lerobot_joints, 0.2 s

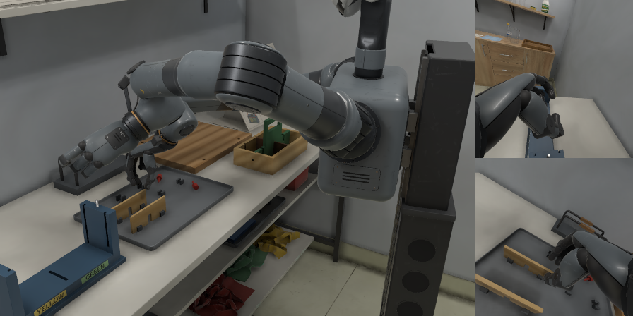R joints 63 32 -55 87 -145 80 -101, 618 31 84, 6 17 -98, 97 -25 2, 27, tips 17 23 123, 25 67 124, 6 67 124, -13 40 67. L joints 128 85 -124 115 -125 74 -17, 605 324 273, 76 -6 -64, -7 -100 1, 18, tips 17 -22 108, 26 -70 109, 6 -44 75, -13 -40 67. Torso joints 602. Base. Camera 14 1125 708, 26 -87 -41, -96 -29 1
{"right_j1.pos": 63.3, "right_j2.pos": 32.1, "right_j3.pos": -54.7, "right_j4.pos": 87.3, "right_j5.pos": -145.1, "right_j6.pos": 80.0, "right_j7.pos": -101.2, "right_grip.pos": 28, "right_thumb_x.pos": 17.0, "right_thumb_y.pos": 23.4, "right_thumb_z.pos": 123.4, "right_index_x.pos": 25.3, "right_index_y.pos": 66.5, "right_index_z.pos": 124.4, "right_middle_x.pos": 5.6, "right_middle_y.pos": 66.5, "right_middle_z.pos": 124.5, "right_ring_x.pos": -13.1, "right_ring_y.pos": 40.4, "right_ring_z.pos": 66.6, "left_j1.pos": 128.0, "left_j2.pos": 85.1, "left_j3.pos": -124.2, "left_j4.pos": 115.3, "left_j5.pos": -125.3, "left_j6.pos": 74.2, "left_j7.pos": -17.4, "left_grip.pos": 19, "left_thumb_x.pos": 17.1, "left_thumb_y.pos": -22.2, "left_thumb_z.pos": 107.9, "left_index_x.pos": 26.1, "left_index_y.pos": -70.1, "left_index_z.pos": 108.5, "left_middle_x.pos": 5.6, "left_middle_y.pos": -43.6, "left_middle_z.pos": 75.2, "left_ring_x.pos": -13.1, "left_ring_y.pos": -40.2, "left_ring_z.pos": 66.7, "t1.pos": 602.3, "forward.pos": 0.0, "left.pos": 0.0, "turn_left.pos": 0.0}

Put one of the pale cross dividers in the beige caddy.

{"right_j1.pos": 63.3, "right_j2.pos": 31.8, "right_j3.pos": -54.8, "right_j4.pos": 86.9, "right_j5.pos": -145.2, "right_j6.pos": 79.8, "right_j7.pos": -101.2, "right_grip.pos": 17, "right_thumb_x.pos": 17.0, "right_thumb_y.pos": 26.4, "right_thumb_z.pos": 123.4, "right_index_x.pos": 25.3, "right_index_y.pos": 67.5, "right_index_z.pos": 124.4, "right_middle_x.pos": 5.6, "right_middle_y.pos": 67.5, "right_middle_z.pos": 124.5, "right_ring_x.pos": -13.1, "right_ring_y.pos": 39.4, "right_ring_z.pos": 66.6, "left_j1.pos": 128.0, "left_j2.pos": 85.0, "left_j3.pos": -124.2, "left_j4.pos": 115.3, "left_j5.pos": -125.3, "left_j6.pos": 74.2, "left_j7.pos": -17.4, "left_grip.pos": 19, "left_thumb_x.pos": 17.0, "left_thumb_y.pos": -22.3, "left_thumb_z.pos": 107.1, "left_index_x.pos": 25.8, "left_index_y.pos": -70.2, "left_index_z.pos": 108.6, "left_middle_x.pos": 5.6, "left_middle_y.pos": -43.6, "left_middle_z.pos": 75.3, "left_ring_x.pos": -13.1, "left_ring_y.pos": -40.2, "left_ring_z.pos": 67.1, "t1.pos": 602.3, "forward.pos": 0.1, "left.pos": 0.0, "turn_left.pos": 0.0}
